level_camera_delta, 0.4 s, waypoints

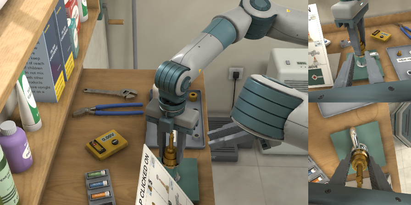R 38 827 801, 0 100 0, 90 0 -44, 41. L 149 765 795, -91 42 4, 4 0 100, 26. Base. Camera 1775, -1 62 78, 100 1 0

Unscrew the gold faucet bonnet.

R498499498500379499491 L500500500 B500500500
